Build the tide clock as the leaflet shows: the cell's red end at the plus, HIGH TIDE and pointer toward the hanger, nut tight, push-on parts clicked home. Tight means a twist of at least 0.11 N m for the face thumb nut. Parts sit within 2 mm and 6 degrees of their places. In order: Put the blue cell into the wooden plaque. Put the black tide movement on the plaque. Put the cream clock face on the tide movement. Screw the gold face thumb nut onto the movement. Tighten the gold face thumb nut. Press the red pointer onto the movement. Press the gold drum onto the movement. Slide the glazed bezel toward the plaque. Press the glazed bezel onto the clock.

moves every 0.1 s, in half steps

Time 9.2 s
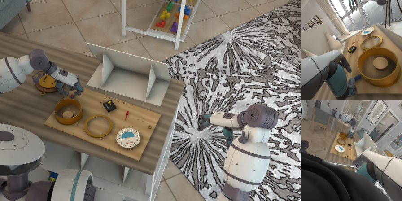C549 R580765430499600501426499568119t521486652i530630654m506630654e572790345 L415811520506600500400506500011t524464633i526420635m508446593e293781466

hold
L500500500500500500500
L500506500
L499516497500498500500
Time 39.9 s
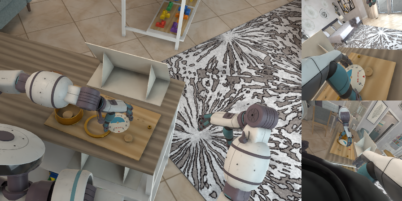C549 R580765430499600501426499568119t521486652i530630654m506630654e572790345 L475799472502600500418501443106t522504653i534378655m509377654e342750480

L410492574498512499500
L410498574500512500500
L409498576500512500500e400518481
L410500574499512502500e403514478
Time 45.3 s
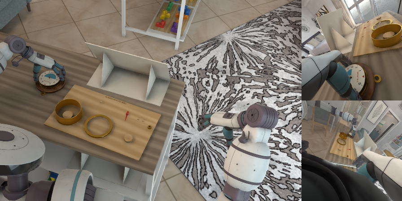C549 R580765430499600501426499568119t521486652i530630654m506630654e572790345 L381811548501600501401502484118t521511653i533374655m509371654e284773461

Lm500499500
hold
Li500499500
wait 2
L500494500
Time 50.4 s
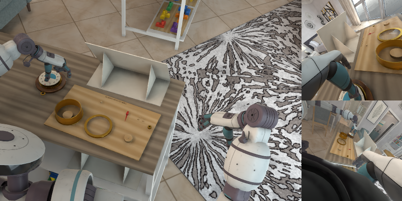C549 R580765430499600500426499568119t521486652i530630654m506630654e572790345 L400800538501600501404502473060t521500656i521392654m508446593e287766463

L618494438501480498500t500496499i500511492e535482521
L620498436501480498500t500499498i502510487e544480524
L619500436501478498500t500496499i503509484e547480523
L618500438501478498500t500492499i503509488e556480527
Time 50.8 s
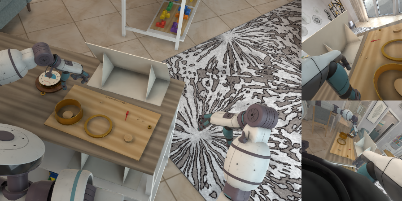C549 R580765431499600500426499568119t521486652i530630654m506630654e572789345 L424799526501600501409502458049t521495653i524407639m508446593e295762468

L618500438501478496500t500491499i502509494e564476528
L618502438501480498500t501490493i501509499e574478530
L620498438501480498500t502488485i500505500e583476529
L619500436501480498500t502488482i500504500e594478529
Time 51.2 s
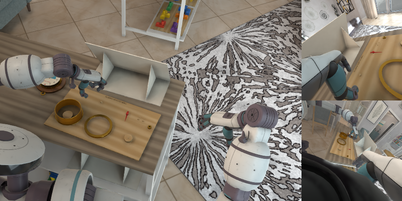C549 R580765430500600500426499568119t521486652i530630654m506630654e572789345 L448800514502600502416503446029t523480643i525416635m508446593e311757474

L618500438501478498500t501489487e595478525
L618502438501478496500t500490494e605482523
L620500438501478496500t500491498e615478518
L619500436503480499500t500499501
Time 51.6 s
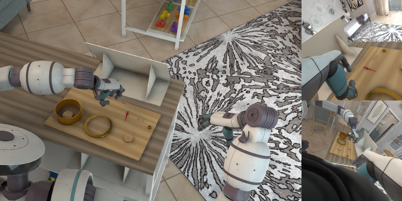C549 R580765430500600500426499568119t521486652i530630654m506630654e572790345 L469800503503600502424504435018t523470634i526417635m508446593e332753479

L618500438503480499500t501503499i501503499m500500498
L618502438503478499500t501501499i500500499m501500500e631484501
L614506442501478498500t500496499i500499500m500500501e630484494
L607512444503482499500t500497499i499500500m500500501e626490488
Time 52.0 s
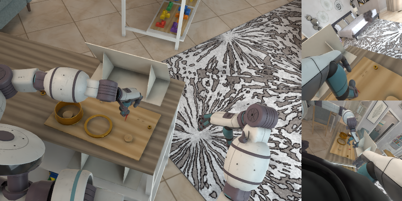C549 R580765430500600500426499568119t521486652i530630654m506630654e572789345 L495800489503600503436504423016t524468633i526418635m509446593e358749480

L588522453503484499500t500497499i500503499m500500497e605500486
L571530462503488499500t500498500i500500501m500499500
L557534471501490498500i500499501m500500501
L552538473500490500500
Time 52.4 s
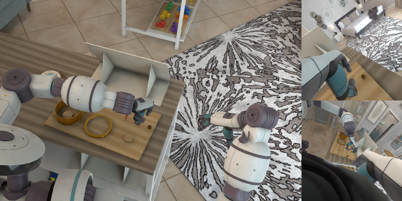C549 R580765430500600500426499568119t521486652i530630654m506630654e572789345 L509806482503600504443505418014t524466633i526418636m508446593e376751477

L543536479500492500500i500499500
L533532481500494500500e539508490
L517520490e519506495
L506506496e510500497
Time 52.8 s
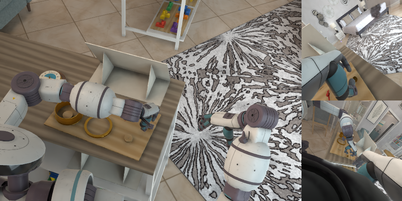C549 R580765430499600501426499568119t521486652i530630654m506630654e572790345 L515812479503600504446505416014t524466633i526417635m508446593e385753475

hold
hold
hold
L500514500
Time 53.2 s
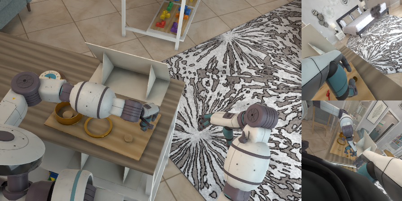C549 R580765430499600501426499568119t521486652i530630654m506630654e572790345 L515812479503600504446505416014t524466633i526417635m508446593e385753475

L499526502
L499534502
L499528502
L500516500
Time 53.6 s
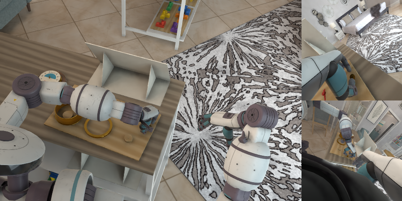C549 R580765431499600501426499568119t521486652i530630654m506630654e572790345 L515818479503600504446505416014t524466633i526417635m508446593e385757475

hold
hold
Lt500499500i500502500
L500502500t500495500i500505500
hold
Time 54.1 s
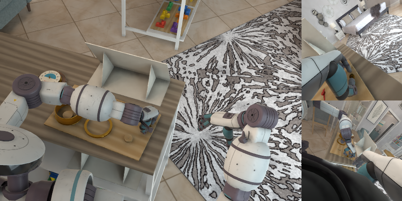C549 R580765430499600501426499568119t521486652i530630654m506630654e572790345 L515818479503600504446505416012t524465633i526419635m508446593e385757475

Li501505500
Li501505500
Lt500499500i501505500
Lt500499500i501505500
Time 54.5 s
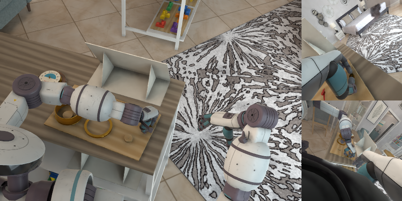C549 R580765430499600501426499568119t521486652i530630654m506630654e572790345 L515818479503600504446505416004t524461633i527426636m508446593e385758475

Lt500497500i500505500
Lt500500499i500501499
Lt500497498i500503498m500500498
L500500500m500500496
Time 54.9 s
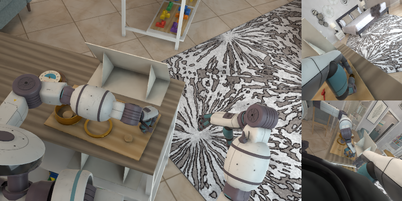C549 R580765430499600501426499568119t521486652i530630654m506630654e572790345 L515818479503600504446505416003t524461633i527428635m509446592e385758475

L500494500t500496499i500504499
L500488500t501495499i501504499m500500496
L500478500i501505498m500500496
L500472500t501494498i501506497m500500496e501480498
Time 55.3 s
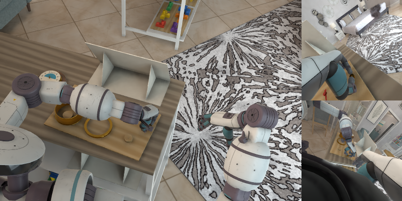C549 R580765430499600501426499568119t521486652i530630654m506630654e572790345 L515815479503600504446505416003t524460634i527428636m509446587e385757475

L500470500e496476499
L500474500t501492497i501507497m500500497
L500484500
Lt501491496i502508496m500499497
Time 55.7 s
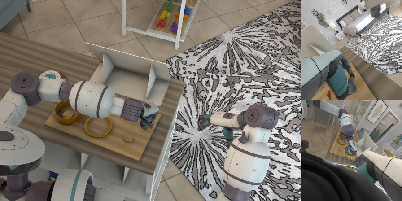C549 R580765430499600501426499568119t521486652i530630654m506630654e572790345 L515810479503600504446505416003t524460634i527428636m509446584e385753475

hold
Lt501490496i502510495m500499497
hold
L500488500
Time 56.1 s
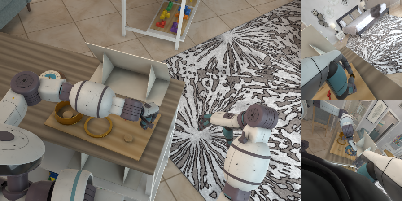C549 R580765430499600501426499568119t521486652i530630654m506630654e572790345 L515810479503600504446505416003t524460634i527428636m509445580e385753475

L500472500
L500442500m500500498
L497412501e500452494
L481398510500488500500e490440494
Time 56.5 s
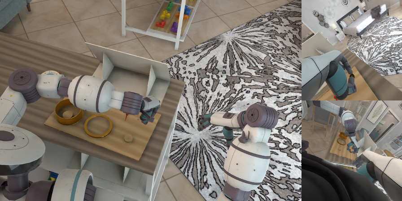C549 R580765431499600500426499568119t521486652i530630654m506630654e572790345 L515797479503600504447505416003t524460634i527428636m509445578e385748474

Re500500500 L451404526500468500500e478436495
L418432543500448500500e462420493
L393466558500434500500e453424494
L381490564502426501500e456448497
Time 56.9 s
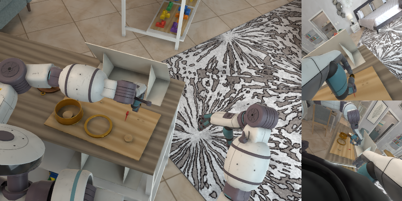C549 R580765430499600501426499568119t521486652i530630654m506630654e572789345 L501785486503600505475505403003t524460634i527428636m509445578e378733473

L376502567499422502500e458476503
L379500565499420502500e464484503
L377500565499422502500e464486503
L377502565500422504500e467456491
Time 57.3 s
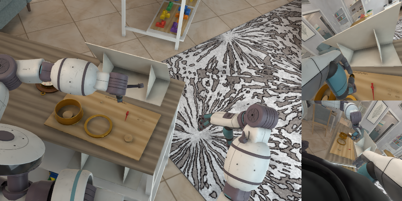C549 R580765430499600501426499568119t521486652i530630654m506630654e572790345 L473785500501600505534504406003t524460634i527428636m509445578e368730474

L376502567500422504500e471434482
L379498565501422503500e473428476
L377498565501422503500e474454485
L376500567501420503500e476462486
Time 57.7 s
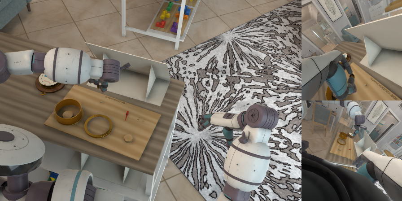C549 R580765430499600501426499568119t521486652i530630654m506630654e572790345 L452785511498600505573504431003t524460634i527428636m509445578e362718471

L375502568499420502500e475476492
L375500568499422502500
L376500567499422502500e467510506
L374504566499422502500e476498501
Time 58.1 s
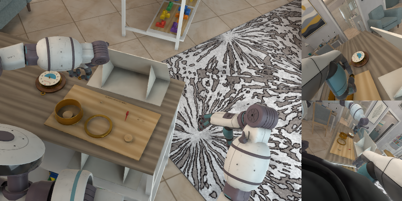C549 R580765430499600501426499568119t521486652i530630654m506630654e572790345 L424785526496600502599504485003t524460634i527428636m509445578e355717471

L374502566499422502500e486480492
L374500566501422503500e496476490
L377498565501422503500e503484493
L382502562501426503500e506496496
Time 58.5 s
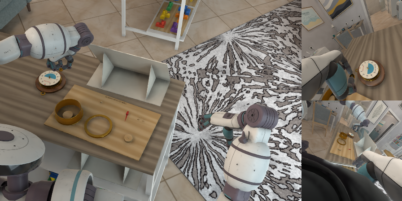C549 R580765430499600501426499568119t521486652i530630654m506630654e572790345 L399786538495600499592505539003t524460634i527428636m509445578e353713469

L390508559499432502500e513508501
L411522548500446500500e512518507
L439540534502462501500e501530513
L465558518501478503500e488544519
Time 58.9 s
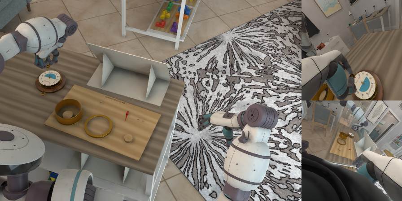C549 R580765430499600501426499568119t521486652i530630654m506630654e572790345 L383791547496600498573505568003t524460634i527428636m509445578e354716470

L484570509e480554522
L494568504500498500500e486542518
L500562500e493530512
L501538498e494520509
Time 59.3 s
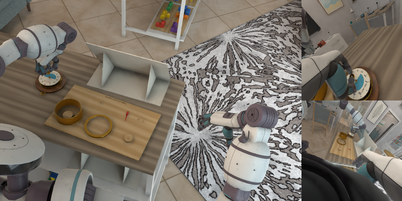C549 R580765431499600501426499568119t521486652i530630654m506630654e572789345 L382804548495600497572505570003t524460634i527428636m509445578e351725474

L501518498e496512505
Le499502502
hold
hold
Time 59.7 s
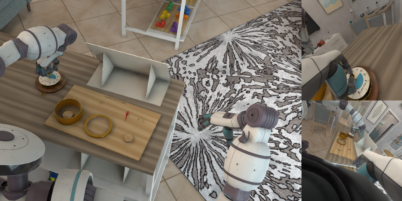C549 R580765430499600501426499568119t521486652i530630654m506630654e572790345 L382805548495600497572505569003t524460634i527428636m509445578e351726474

L501510498
L501516498
L501514498
hold
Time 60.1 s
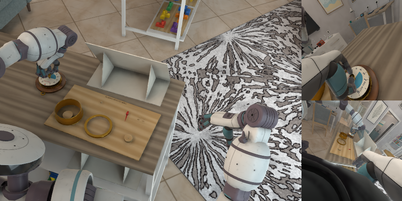C549 R580765431499600501426499568119t521486652i530630654m506630654e572790345 L382808547495600497572505569003t524460634i527428636m509445578e351727475

hold
hold
L500506500
L499512502
L499516502
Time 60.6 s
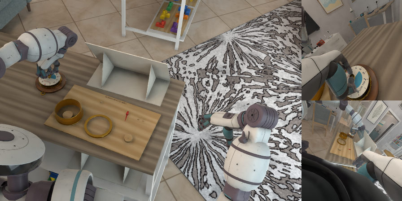C549 R580765430499600501426499568119t521486652i530630654m506630654e572790345 L382809547495600497572505569003t524460634i527428636m509445578e351728475

L500514500
hold
L498504499t502490495i501509495
hold
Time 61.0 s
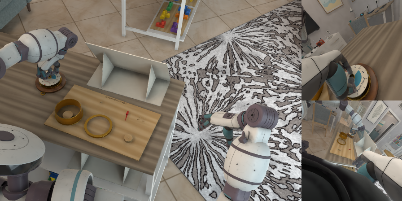C549 R580765430499600501426499568119t521486652i530630654m506630654e572790345 L382811547495600497572505569003t524460634i527428636m509445578e350729475

hold
L497500501499522497500
L494500500498546495500e480470492
L492500499498572495500e455464488
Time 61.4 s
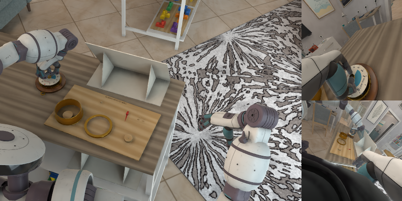C549 R580765430499600501426499568119t521486652i530630654m506630654e572790345 L382811547497600497584504553004t524460634i527428636m509445578e349726474

L494502500499588497500e431476489
L495500502500598500500
L495502502500602500500
L495502502500602500500e401486479
